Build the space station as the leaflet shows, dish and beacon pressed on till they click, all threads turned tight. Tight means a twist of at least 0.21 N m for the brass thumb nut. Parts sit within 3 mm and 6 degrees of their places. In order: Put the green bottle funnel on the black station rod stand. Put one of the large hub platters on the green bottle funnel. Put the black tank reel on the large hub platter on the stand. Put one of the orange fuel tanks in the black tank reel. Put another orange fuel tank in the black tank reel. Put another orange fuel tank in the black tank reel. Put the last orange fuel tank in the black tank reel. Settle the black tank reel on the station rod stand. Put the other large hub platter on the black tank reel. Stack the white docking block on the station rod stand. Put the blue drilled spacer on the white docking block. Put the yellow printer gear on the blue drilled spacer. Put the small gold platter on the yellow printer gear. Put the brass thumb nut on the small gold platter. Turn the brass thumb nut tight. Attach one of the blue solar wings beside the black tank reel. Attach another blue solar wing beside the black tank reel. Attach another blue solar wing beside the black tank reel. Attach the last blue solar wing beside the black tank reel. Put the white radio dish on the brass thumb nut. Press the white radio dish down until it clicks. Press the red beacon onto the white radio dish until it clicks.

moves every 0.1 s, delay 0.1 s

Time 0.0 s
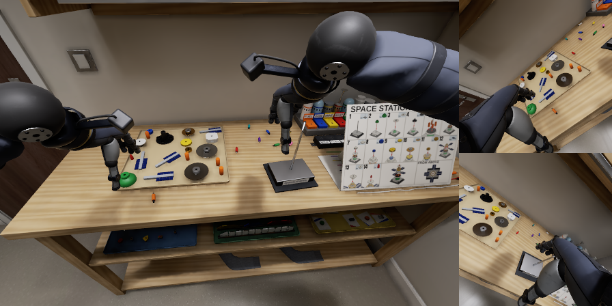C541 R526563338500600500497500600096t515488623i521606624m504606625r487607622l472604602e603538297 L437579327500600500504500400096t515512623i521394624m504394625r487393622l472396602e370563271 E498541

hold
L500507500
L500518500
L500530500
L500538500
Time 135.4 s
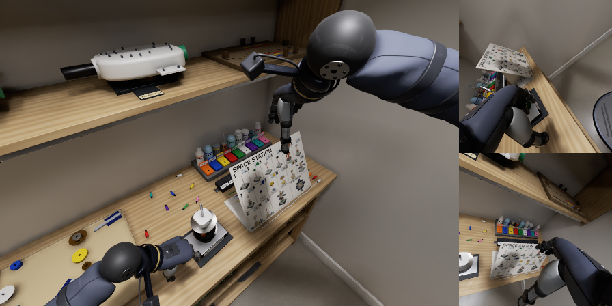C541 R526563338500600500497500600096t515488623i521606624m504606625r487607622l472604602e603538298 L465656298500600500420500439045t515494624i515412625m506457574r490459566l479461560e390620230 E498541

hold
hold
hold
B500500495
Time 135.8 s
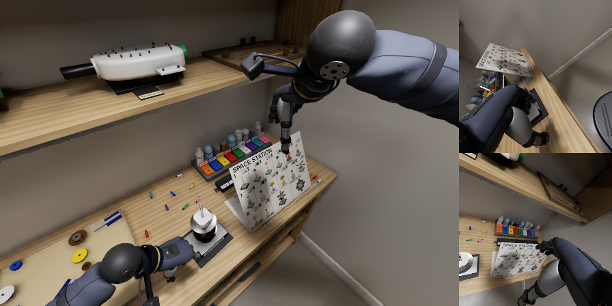C541 R526563338500600500497500600096t515488623i521606624m504606625r487607622l472604602e603538297 L465656298500600500420500439045t515494624i515412625m506457574r490459566l479461560e390620229 E498541

B500500485
B500500474
R502500500 B500500464
B500500455
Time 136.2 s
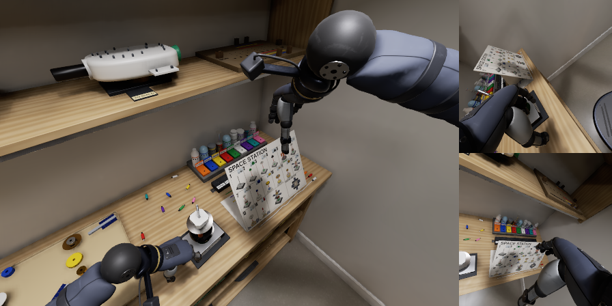C541 R526563338500600500497500600096t515488623i521606624m504606625r487607622l472604602e604538297 L465656298500600500420500439045t515494624i515412625m506457574r490459566l479461560e390620229 E498541

R502500499 B500500446
L501500500500501500500 B500500439
B500500433
R501500500 B499500428
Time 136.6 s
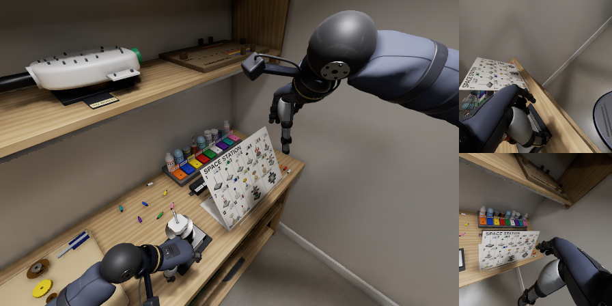C541 R526563338500600500497500600096t515488623i521606624m504606625r487607622l472604602e604538297 L465656298500600500420500440045t515494624i515412625m506457574r490459566l479461560e390620229 E498541

B499500424
B499500420
B499500419
B499500419
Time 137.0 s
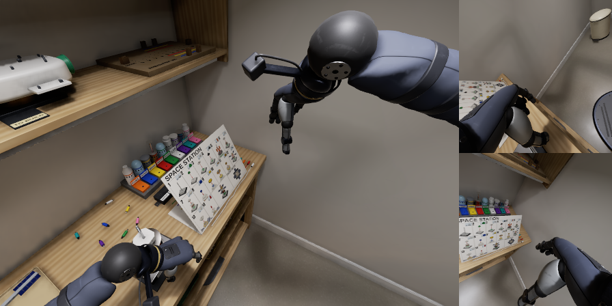C541 R526563338500600500497500600096t515488623i521606624m504606625r487607622l472604602e604538297 L465657298500600500420500440045t515494624i515412625m506457574r490459566l479461560e390620230 E498541

B499500421
B499500424
B499500429
B499500435
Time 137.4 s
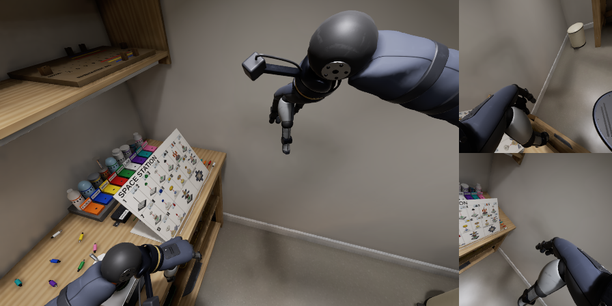C541 R526563338500600500497500600096t515488623i521606624m504606625r487607622l472604602e604538297 L465657298500600500420500440045t515494624i515412625m506457574r490459566l479461560e389620230 E498541

B499500442
B499499449
B499499458
B499499467
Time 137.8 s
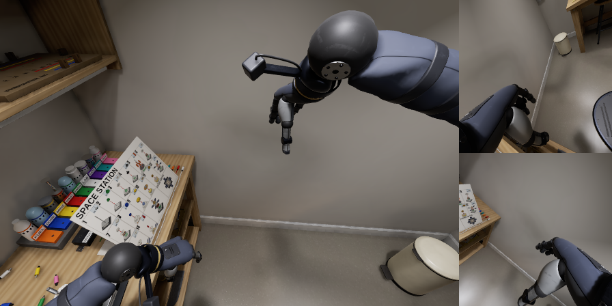C541 R526563338500600500497500600096t515488623i521606624m504606625r487607622l472604602e603538297 L465656298500600500420500440045t515494624i515412625m506457574r490459566l479461560e389620230 E498541

R498499500 B499499478
B499499488
R498500500 L498500499500499500500 B496499497
B486499500
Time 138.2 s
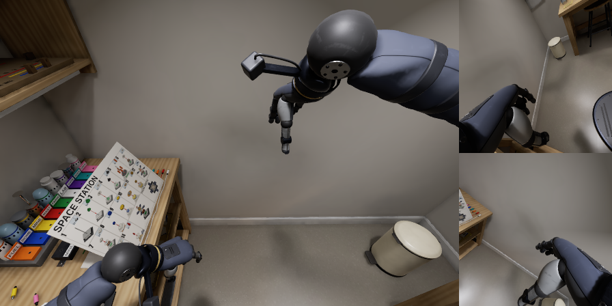C541 R526563338500600500496500600096t515488623i521606624m504606625r487607622l472604602e603538297 L465656298500600500420500440045t515494624i515412625m506457574r490459566l479461560e389620230 E498541

B472499499
B459500492
L501497494 B449501488
B442501489
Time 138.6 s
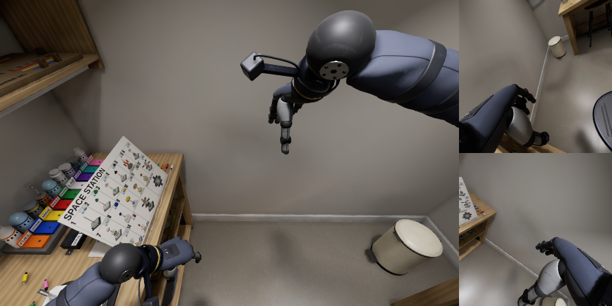C541 R526564338500600499496501600096t515488623i521606624m504606625r487607622l472604602e604537292 L465657297500600499420500439045t515494624i515412625m506457574r490459566l479461560e390620224 E498541

B440501492
B442502493
B448502493
B458502495
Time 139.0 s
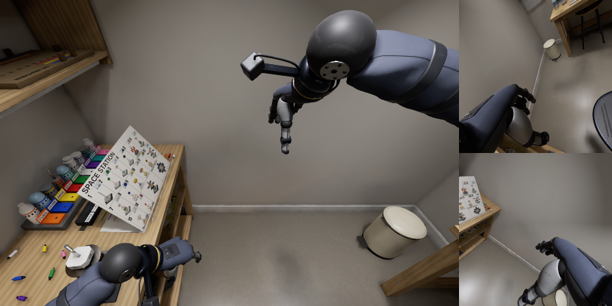C541 R526563339500600500497500600096t515488623i521606624m504606625r487607622l472604602e603538298 L465656298500600500420500439045t515494624i515412625m506457574r490459566l479461560e389620230 E498541

B470502497
B484502498
B496502503
B501502514
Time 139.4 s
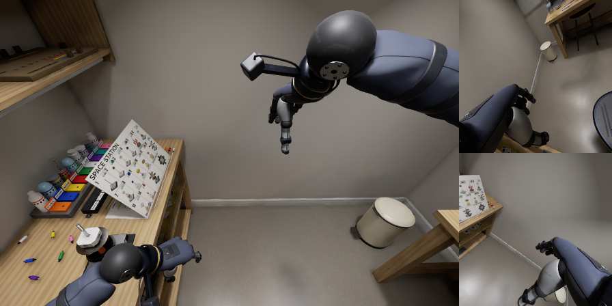C540 R526563339500600501497499600096t515488623i521606624m504606625r487607622l472604602e603538299 L465656299500600501420500439045t515494624i515412625m506457574r490459566l479461560e389620231 E498541

B501502528
R497500500 B500502540
L498499496 B500502550
B500502558
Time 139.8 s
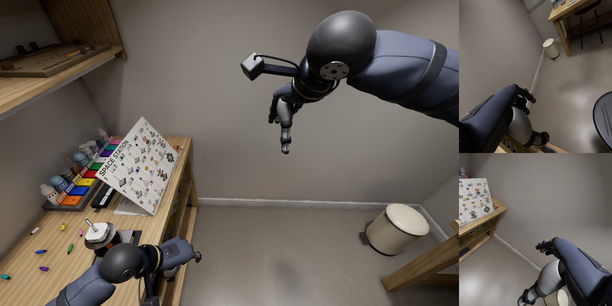C541 R526563338500600500496500600096t515488623i521606624m504606625r487607622l472604602e603537296 L465656297500600500420500439045t515494624i515412625m506457574r490459566l479461560e389620228 E498541

B500502566
L500501502 B500502571
R500501502 B500502575
B500502577
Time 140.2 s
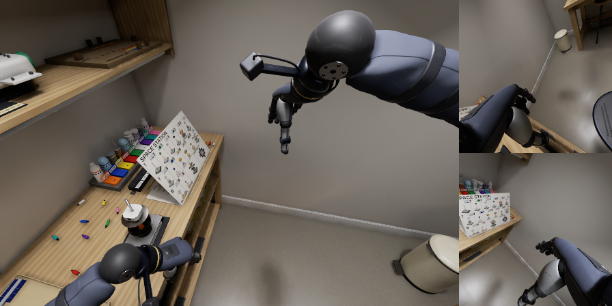C541 R526563338500600500497500600096t515488623i521606624m504606625r487607622l472604602e603538297 L465656298500600500420500439045t515494624i515412625m506457574r490459566l479461560e389620229 E498541

R498499498 B500502578
B500502576
B499502572
B499502566
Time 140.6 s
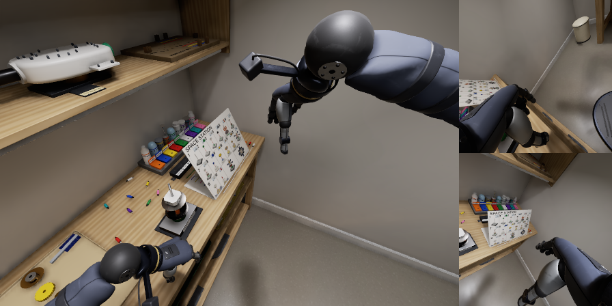C541 R525563338500600500496500600096t515488623i521606624m504606625r487607622l472604602e603537298 L465657298500600500420500439045t515494624i515412625m506457574r490459566l479461560e390620229 E498541

B499502559
B499502549
B499502538
R502500499 B500502527
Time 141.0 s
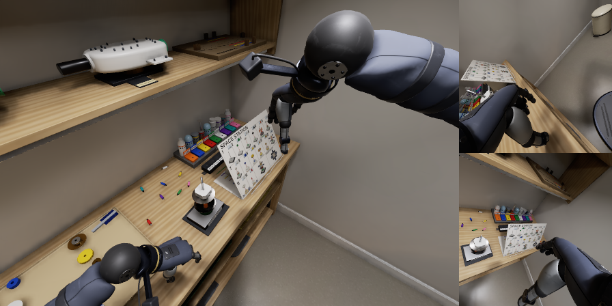C541 R525563338500600500497500600096t515488623i521606624m504606625r487607622l472604602e603537298 L465657298500600500420500439045t515494624i515412625m506457574r490459566l479461560e389620229 E498541

B500502515
R503500500 L502500501
hold
hold
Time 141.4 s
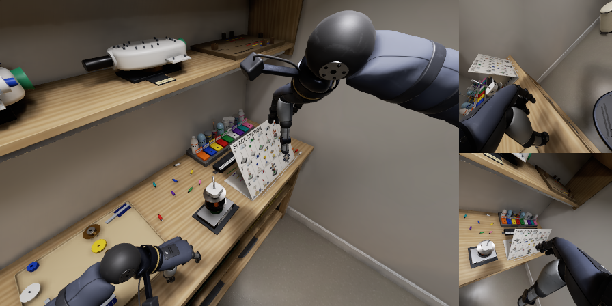C541 R526563338500600500497500600096t515488623i521606624m504606625r487607622l472604602e604538297 L465657298500600500420500439045t515494624i515412625m506457574r490459566l479461560e390620229 E498541

L500499499
hold
L499500500
hold
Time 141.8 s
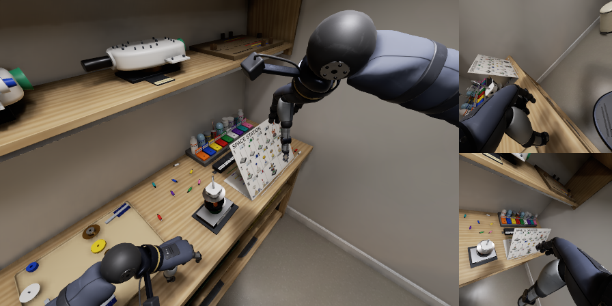C541 R526563338500600500496500600096t515488623i521606624m504606625r487607622l472604602e603538297 L465656298500600500420500439045t515494624i515412625m506457574r490459566l479461560e389620229 E498541

hold
hold
hold
L487502501500495500500t500492500i500507500 B500500500
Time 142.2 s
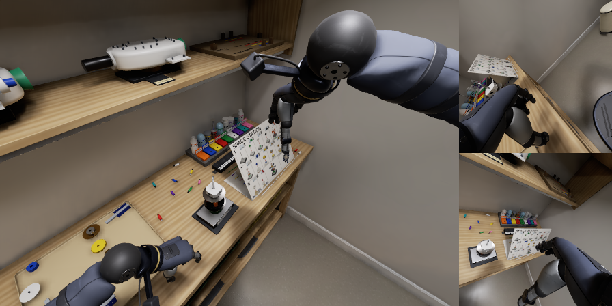C541 R526563338500600500497500600096t515488623i521606624m504606625r487607622l472604602e603538297 L465656298500600500420500439045t515494624i515412625m506457574r490459566l479461560e389620229 E498541

L473504502499490499500t500488500i500512500
L460506502498485498500t500494500i500507500
L452507503498481498500t500496500i500504500m500500499r500500499
L448508504499480498500t500499500i500503500m500499500r500501500
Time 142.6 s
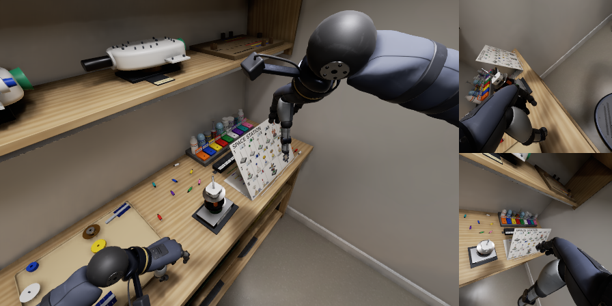C541 R526563338500600500496500600096t515488623i521606624m504606625r487607622l472604602e603538297 L455658299502600498429500429031t515485624i515422626m506457574r490459566l479461560e384615223 E498541

L447508504499480498500t500498500m500500501e487479472
L447508504498479498500t501500500i500502500m500500501
L448508504499479498500t500495499i500506499m500500499r500500499l500500499
L447508504499480498500t500498500i500501500m500500499r500499500l500501500
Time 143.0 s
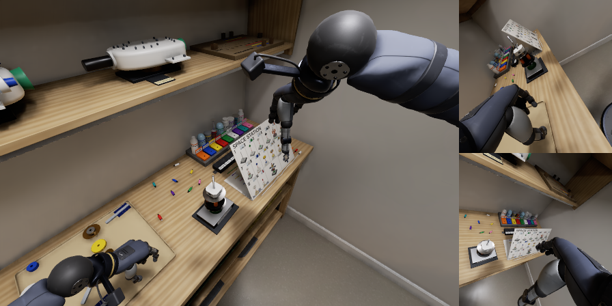C541 R526563338500600500496500600096t515488623i521606624m504606625r487607622l472604602e603538297 L432661300506600497454500411029t515484624i515424626m506456575r490460566l479461559e378606212 E498541

L447508503499480498500t500497500i500503500
L447508503499479498500t500500501i500497500l500500501
L447509503499479498500m500500501
L447508503500480498500
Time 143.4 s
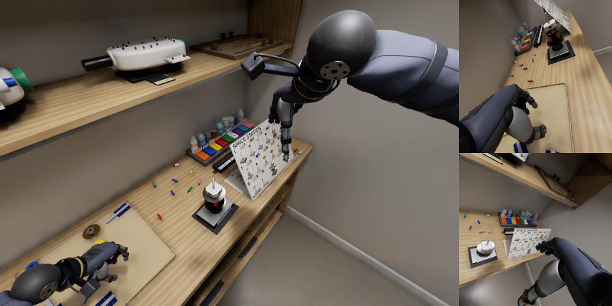C541 R526563338500600500497500600096t515488623i521606624m504606625r487607622l472604602e603538297 L410665302511599498483500401024t515481624i515427625m506456574r490459566l479461560e377601204 E498541

L448508503500480498500
L448508503500480498500
L447508503500480498500
L447508503501479499500
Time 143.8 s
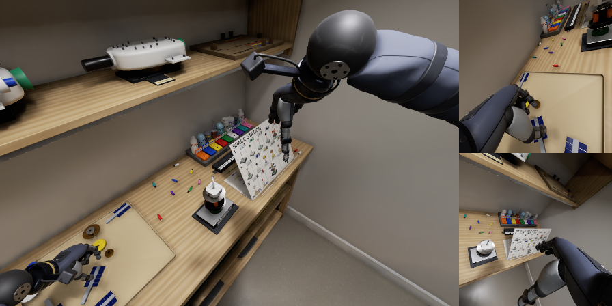C541 R526563338500600500497500600096t515488623i521606624m504606625r487607622l472604602e603538297 L387668303515599502514500401026t515482625i515424625m506456575r490459566l478461560e379602201 E498541

L448508503501479498500
L448508503501480498500
L447508503501480499500
L448508503501479499500
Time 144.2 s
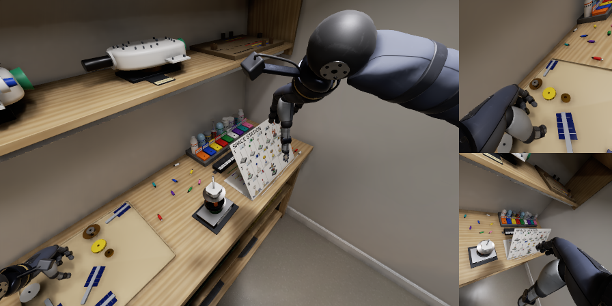C541 R526563338500600500497500600096t515488623i521606624m504606625r487607622l472604602e603538297 L364672305517598508543500410026t515482625i515424625m506456575r490459566l478461560e381605202 E498541

L448508503501479498500
L448508503502480498500
L448508503502480499500
L450507504502480499500
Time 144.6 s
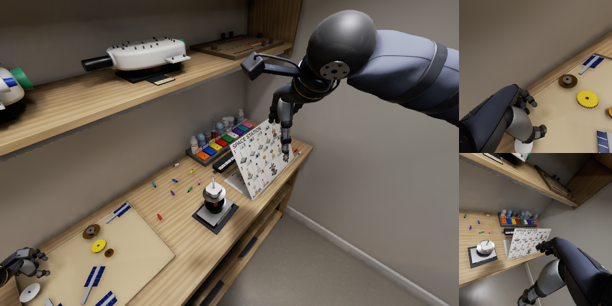C541 R526563338500600500497500600096t515488623i521606624m504606625r487607622l472604602e603538297 L341675306517597515568499427026t515482625i515424625m506456575r490459566l478461560e382610210 E498541

L453507504502481499500
L462506502501485500500
L473504501501489501500
L486501501500494501500
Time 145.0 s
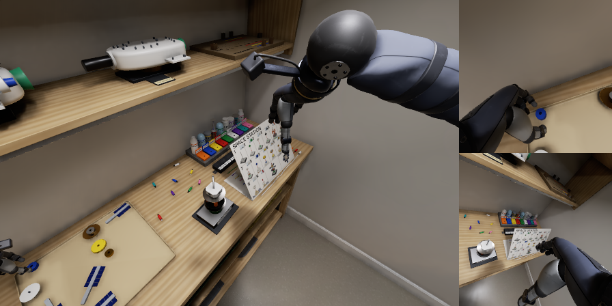C541 R526563338500600500497500600096t515488623i521606624m504606625r487607622l472604602e604538297 L321678307514597522585499448026t515482625i515424625m506456575r490459566l478461560e381612221 E498541

hold
hold
hold
hold
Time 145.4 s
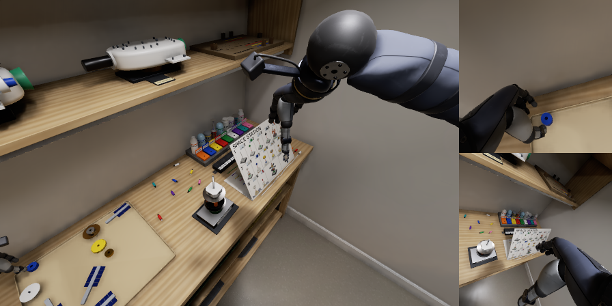C541 R526563338500600500497500600096t515488623i521606624m504606625r487607622l472604602e603538297 L318679308512597523588500453026t515482625i515424625m506456575r490459566l478461560e381612224 E498541

L501508503
L503516506
L503519506
L502518504t500494499i500503500
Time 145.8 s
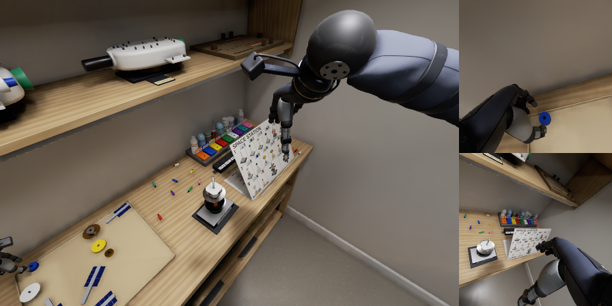C541 R526563338500600500497500600096t515488623i521606624m504606625r487607622l472604602e603538297 L318681309512597523588500452026t515482625i515424625m506456575r490459566l478461560e382614226 E498541

L501516502i500504500
L501514501
L500509500t500497500i500504500
Lt500497500i500499500
